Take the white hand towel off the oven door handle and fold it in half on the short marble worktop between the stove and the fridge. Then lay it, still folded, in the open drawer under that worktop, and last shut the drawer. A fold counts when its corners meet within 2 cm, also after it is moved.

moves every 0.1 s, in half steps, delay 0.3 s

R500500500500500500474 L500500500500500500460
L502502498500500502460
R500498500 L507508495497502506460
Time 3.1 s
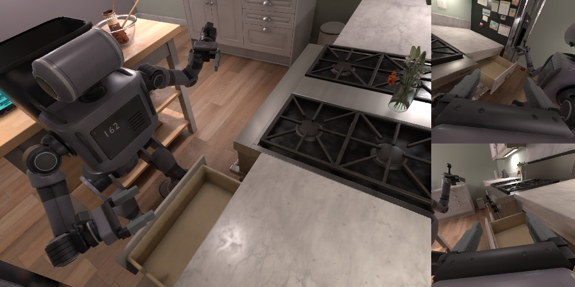C548 R433646331579511561561496421094e350694325 L474623460488517402401488510094e443674528

R500496500 L514514490494502511500
R500494500 L521520488490504519500
R500490500500502500500 L528530483487506524476
R500488498500502502500 L535536478482506529500
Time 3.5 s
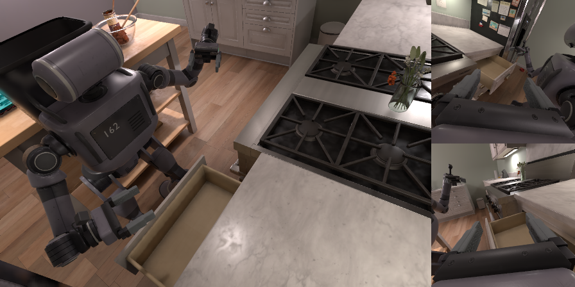C548 R433645331579511561561496421085e350694324 L475624459487515402402486511085e443675528

R498488498500502502500 L539540475479506535500
R498488500 L542542473481508537500
R500486500500502500500 L544544472481508537500
R500486498 L546546472481508537500
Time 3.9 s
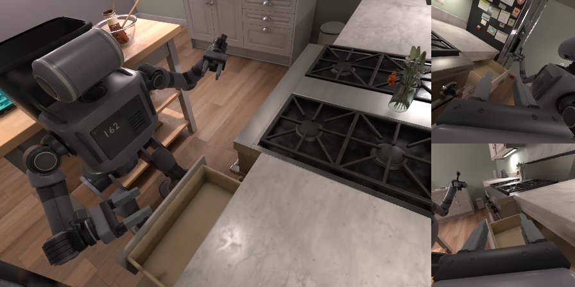C548 R433643331579512560561496421068e351693323 L482630455481501402407468518046e441679526

R500488498500502502500 L546544474479508537500
R498488498 L546544474479508537500
R498486500500502500500 L545544476483506536500
R498486498502502500500 L542548479486502534500
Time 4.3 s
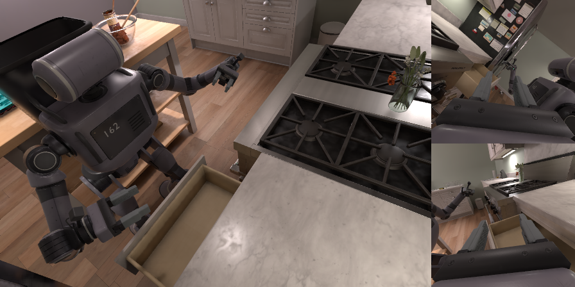C548 R433640331580512559560496420068e351691321 L491640450477481404420448529046e441684521

R500488498 L537552489490496531500
R500488498500502502500 L533556496497490528500
R500488500 L527562507505482525500
R498488500500502500500 L519568516512476521500
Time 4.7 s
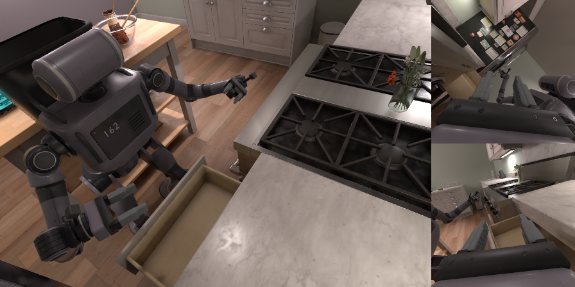C548 R433638330581513558558497419068e352690320 L501651445482464409437433539046e443689513

R498488500 L512572525517472517500
R500486498500502500500 L511574528521468516500
R500486500500502502500 L511576530523466517500
R498488500 L510576532523466517500
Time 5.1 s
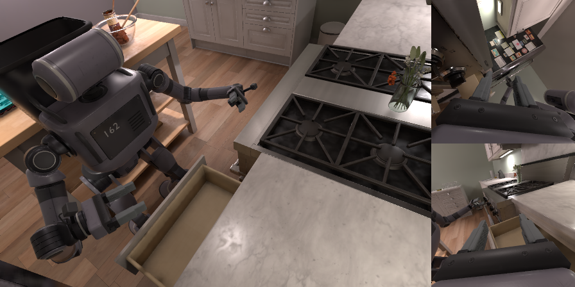C548 R433635330581513557557497418068e352688318 L506664447501466406444422527046e436692513

R498488498 L508576534523468517500
R500488498500502500500 L508576534523468517500
R500488500 L508576534521468516500
R500488500500502502500 L508576534521466516500
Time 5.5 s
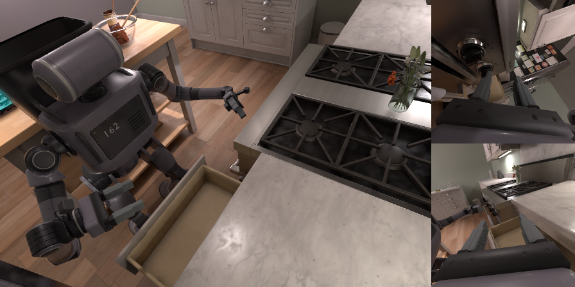C548 R432632330582514556557498418068e353686316 L508681454528484405451413501046e422691519

R500488498500502502500 L508576534523466517500
R498488498 L508576536523468517500
R498488498500502500500 L507576538523468517500
R500488500 L507578538521466518500
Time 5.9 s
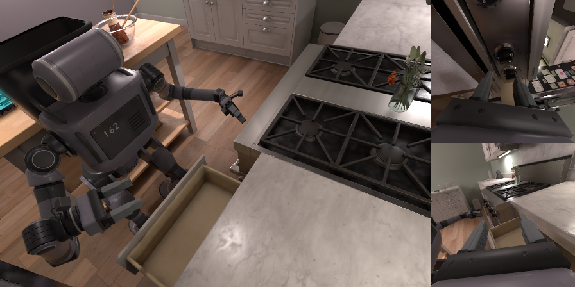C548 R432629330582515555555498417068e354684314 L509697461551504414465409476046e411689522

R500488500500502500500 L506576536521468516500
R500488500500502502500 L504574535524468515500
R498488498 L502566531524470511500
R498488498 L502556521525472507500
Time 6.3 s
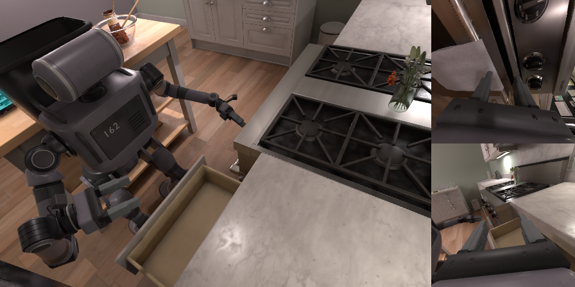C548 R432627330583515554554498416068e354683313 L511714469568524431485412455046e405685525

R500488498500502500500 L500544510526476501500e610404563
R500488500 L495534505532480494500
R498488500502502500500 L494524501535482488500
R498488500502502502500e509492496 L495512493537484485500
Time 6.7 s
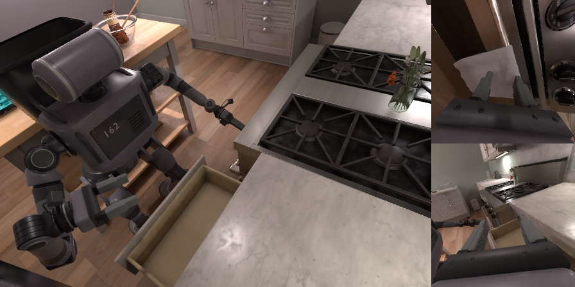C548 R432624329583516553554499416068e355680311 L511727475578540452501422438046e412674535

R500488498 L496508487538486483500
R500488498500502500500 L495506485538488483500
R500488498 L495504485536488482500
R500488500 L495504485536488482500
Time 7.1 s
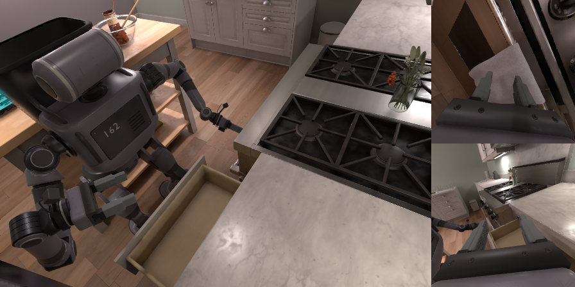C548 R432622329584517551552500415068e356679310 L510731474587541473503440420046e428667538

R500490500500502502500 L495504485536488482500
R498490500 L495504485536490482500
R498490498 L495502485532490484500
R500492498 L496502489527492487500
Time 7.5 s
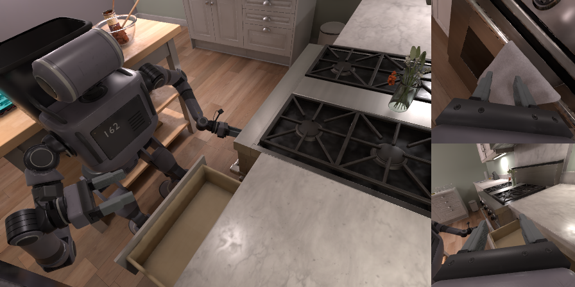C548 R432619329585517551551500414068e357677309 L509733471594534492505464407046e428677532

R500494500 L496502491520494492500
R500496500500502500500 L497500493511496494500
L499500496507498497500
hold
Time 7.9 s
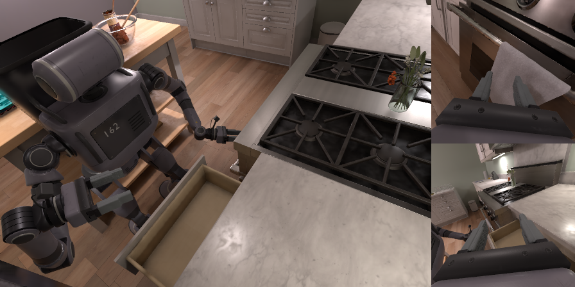C548 R432617329585517550551500414068e358675307 L508733468597524504508485402046e425687524

hold
hold
R500502500 L500504500
R500512500e502512500 L500512500e500510500
R500524500e502524500 L500524500e500524500
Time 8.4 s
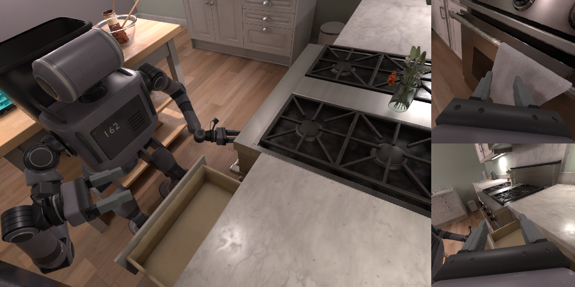C548 R432617329585517549550500413068e358674307 L507733468597522507510489401046e424689521

R500536500e502536498 L500536500e500536500
R500544500e500544500 L500546502e500542500
R500554500e495550503 L500554500e499548496
R500552500e495550503 L500552500e499546496
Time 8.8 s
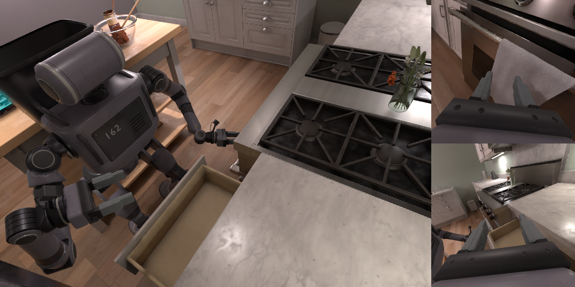C548 R432621329585517549550500413068e358677307 L508737468597522507510489401046e424692521

R500546500e500544502 L500546500e500544498
R500542500e502540500 L500542500e500542500
R500538500e502538498 L500538500e500540502
R500538500e500538498 L500538500e500540502
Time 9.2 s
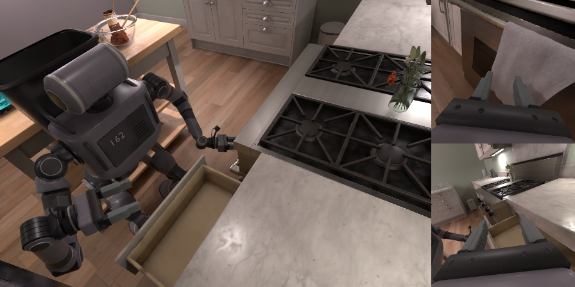C548 R432632329585517549550500413068e357687308 L507748468597522507510489401046e424701520

R500542500e500540500 L500540500e502542500
R500544500e500542500 L500542500e500542500
R500542500e500542500 L500542500e500542500
R500540500e500540498 L500540500e500542500
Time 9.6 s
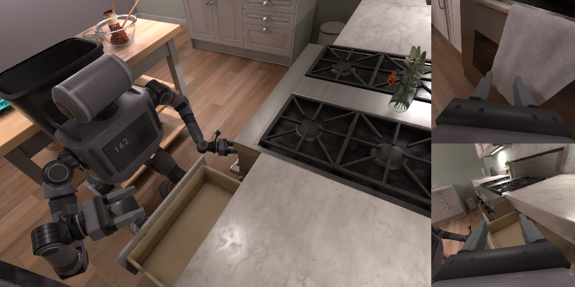C548 R432640329585517549550500413068e357696308 L507757468597522507510489401046e424710521

R500540500e500540498 L500540500e500542500
R500542500e500542500 L500542500e500542500
R500542500e500542500 L500542500e500542500
R500542500e502540500 L500542500e500542500
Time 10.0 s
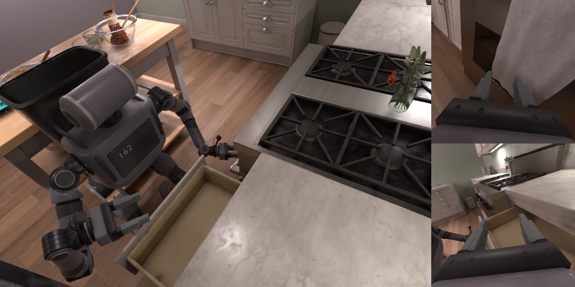C548 R432649329585517549550500413068e357705308 L507766468597522507510489401046e424719521

R500534500e505536497 L500536500e502540502
R500524500e507526493 L500526500e501532504
R500512500 Le501518504
hold
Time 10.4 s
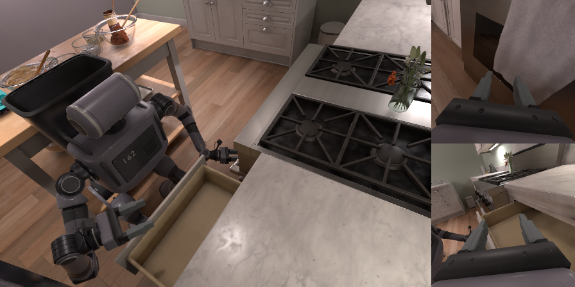C548 R432658329585517549550500413068e357714308 L508775468597522507510489401046e424728521

hold
hold
hold
L500502500
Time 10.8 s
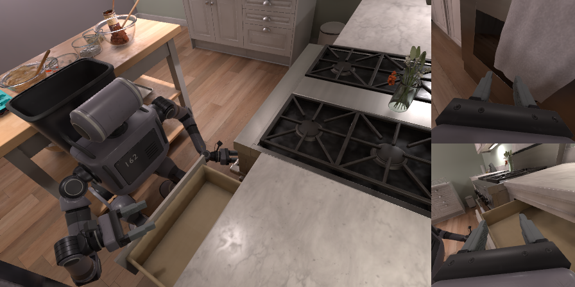C548 R432660329585517549550500413068e358718307 L508777468597522507510489401046e424733521

Le518494503
L498502498e539484507
Le553478508
L498502498e556476504
Le553476502
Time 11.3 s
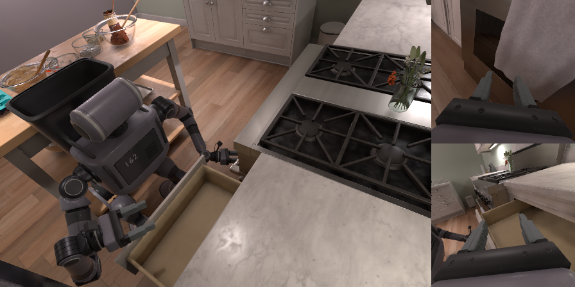C548 R432660329585517549550500413068e358718307 L507777468597522507510489401046e426732522

Le549478499
L500502498500502502500e547478497
Le546480494
L498502498e542482492
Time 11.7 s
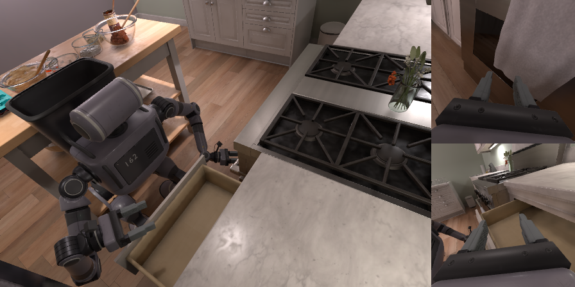C548 R432660329585517549550500413068e358718307 L507777468597522507510489401046e437728522

L497502493500498500500e531494485
L495504483502492500500e513514476
L491508464504486501500
L485512440508478500500
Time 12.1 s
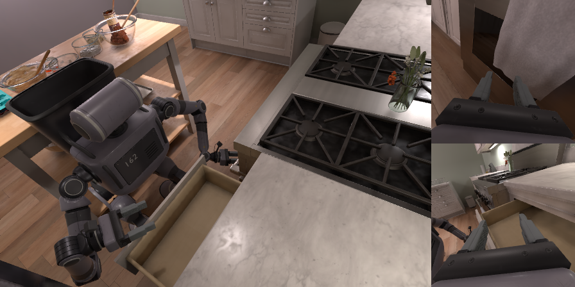C548 R432660329585517549550500413068e358718307 L507777468597522507509489401046e447723521

L481514425510470500500
L479516417510466500500
L481518415510466500500
L490518421508468500500
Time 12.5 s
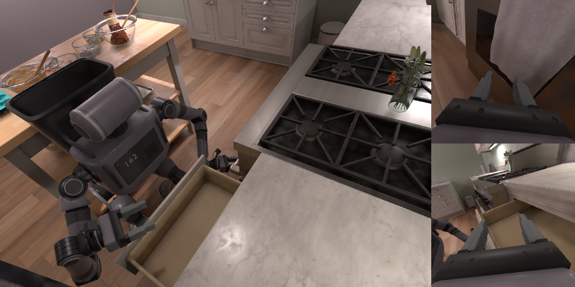C548 R432660329585517549550500413068e358718307 L505779458596521520522493403046e447731512

L502516433506470501500e503522376
L516514446504470501500e509506386
L522514459502476500500e508496404
L517512473500482500500e507492432
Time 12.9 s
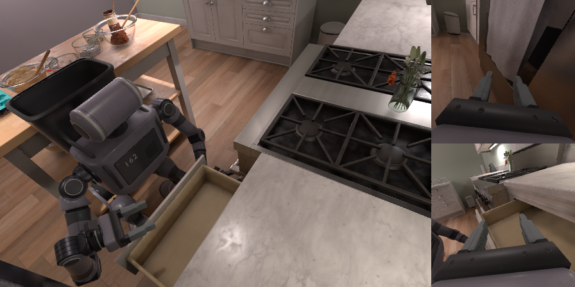C548 R432660329585517549550500413068e358718307 L502783441588518545546499411046e443745485

L511506486500490500500e507492461
Le505496485
hold
hold
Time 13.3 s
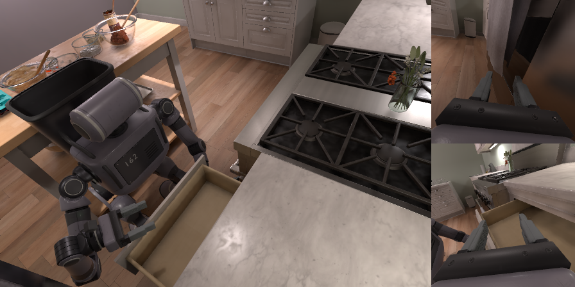C548 R432661329585517549550500413068e358718307 L506785434579517559560500420046e445745464

L503502505500500498494
L508502512503498496500
L512502521505496495500
L518502526505494495500
L519502530505494495500
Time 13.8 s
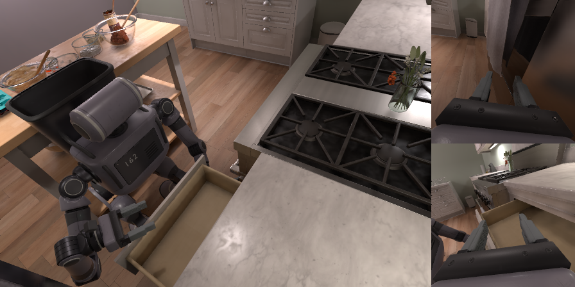C548 R432660329585517549550500413068e358718307 L506785434579517560560500420046e445744462

L518500532503494494500
L519500530503496494500
L518500526505496495500
L512500521
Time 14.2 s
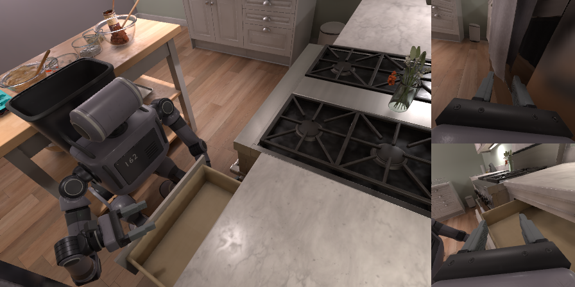C548 R432660329585517549550500413068e358718307 L510786439577512563563500423040e446744463

L508500514
L503500507500500500500
hold
L500502500500500500460
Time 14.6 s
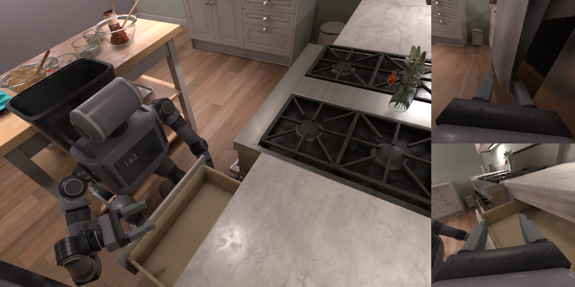C548 R432660329585517549550500413068e358718307 L513785444575507565566500425040e448743464

hold
L500500500
hold
hold
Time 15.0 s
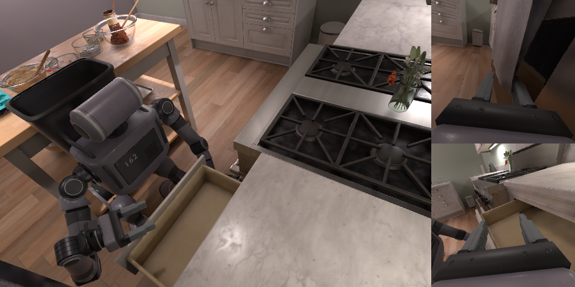C548 R432660329585517549550500413068e358718307 L514785445575507565566500425040e448743465

hold
hold
hold
hold
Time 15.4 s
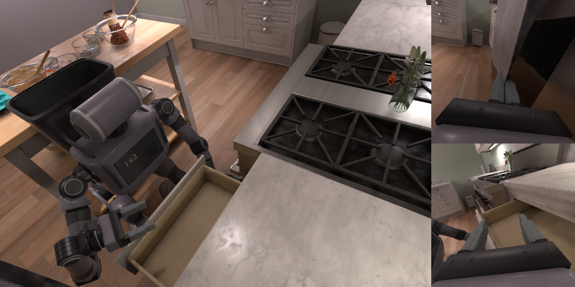C548 R432660329585517549550500413068e358718307 L514785445575507565566500425005e448743465

hold
hold
hold
hold
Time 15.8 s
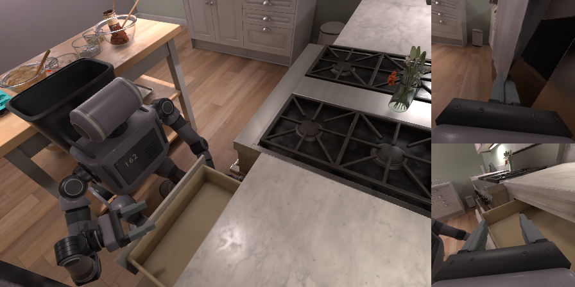C548 R432660329585517549550500413068e358718307 L514785445575507565566500425005e448743465

hold
hold
hold
hold
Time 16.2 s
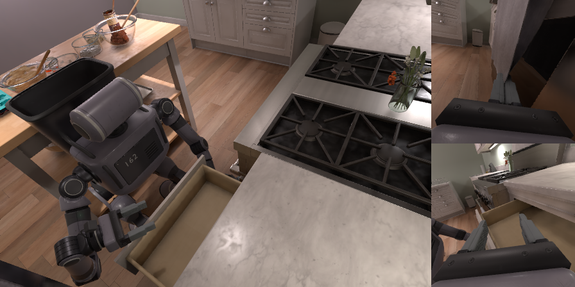C548 R432660329585517549550500413068e358718307 L514785445575507565566500425005e448743465

hold
hold
hold
hold
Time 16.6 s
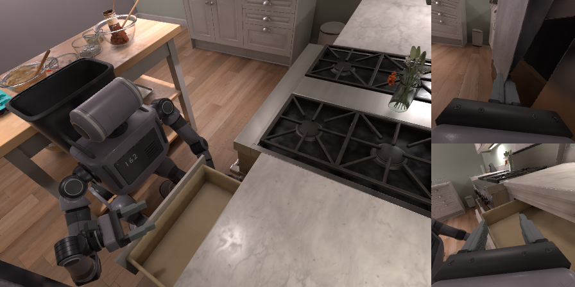C548 R432660329585517549550500413068e358718307 L514785445575507565566500425005e448743465

hold
hold
hold
hold
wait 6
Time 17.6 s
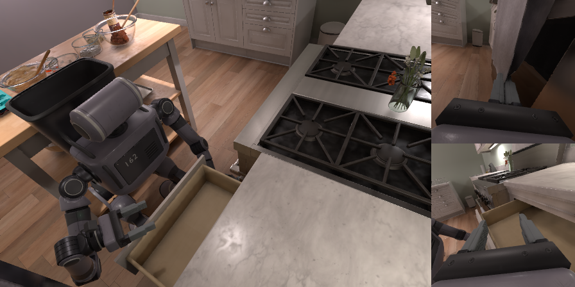C548 R432660329585517549550500413068e358718307 L514785445575507565566500425005e448743465

hold
hold
hold
hold
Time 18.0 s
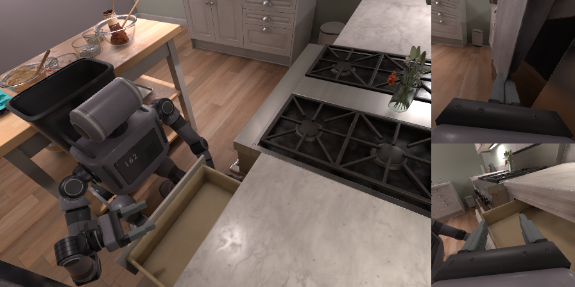C548 R432660329585517549550500413068e358718307 L514785445575507565566500425005e448743465

hold
hold
hold
hold
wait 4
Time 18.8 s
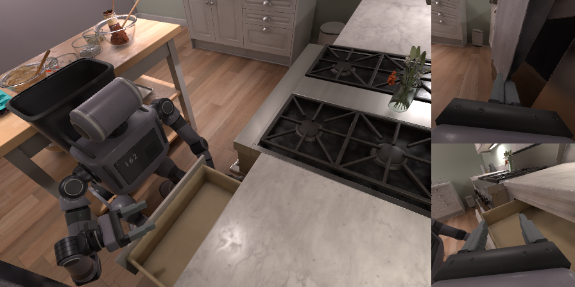C548 R432660329585517549550500413068e358718307 L514785445575507565566500425005e448743465

hold
hold
hold
hold
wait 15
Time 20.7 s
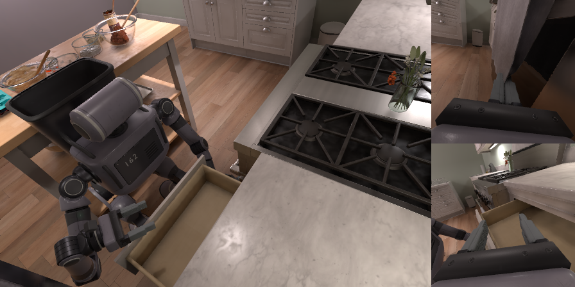C548 R432660329585517549550500413068e358718307 L514785445575507565566500425006e448743465

hold
hold
hold
hold
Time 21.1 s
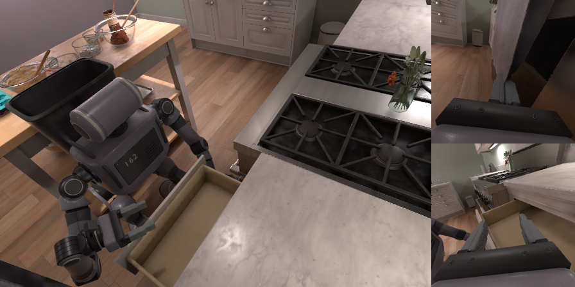C548 R432660329585517549550500413068e358718307 L514785445575507565566500425005e448743465

hold
hold
hold
hold
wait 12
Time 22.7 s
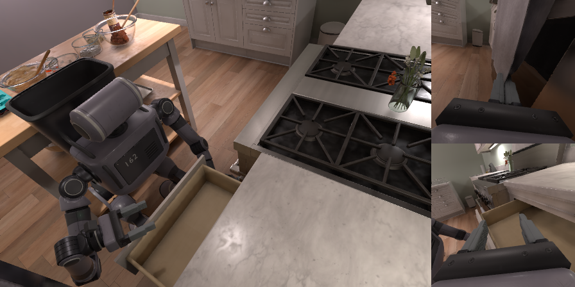C548 R432660329585517549550500413068e358718307 L514785445575507565566500425005e448743465

hold
hold
hold
hold
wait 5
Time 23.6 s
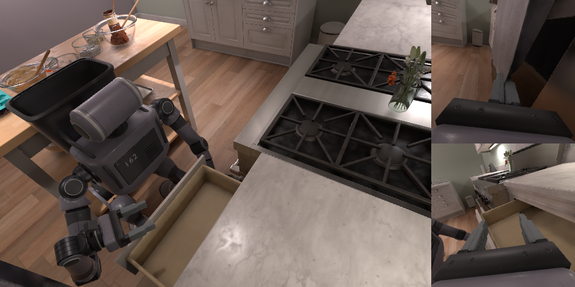C548 R432660329585517549550500413068e358718307 L514785445575507565566500425005e448743465

hold
hold
hold
hold
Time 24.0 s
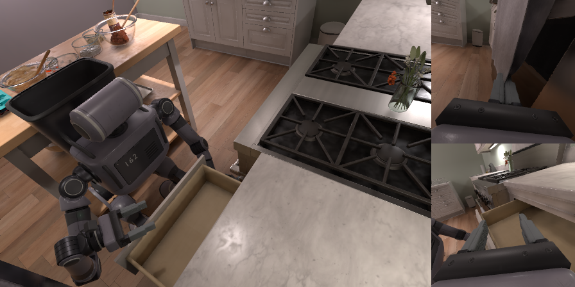C548 R432660329585517549550500413068e358718307 L514785445575507565566500425005e448743465

hold
hold
hold
hold
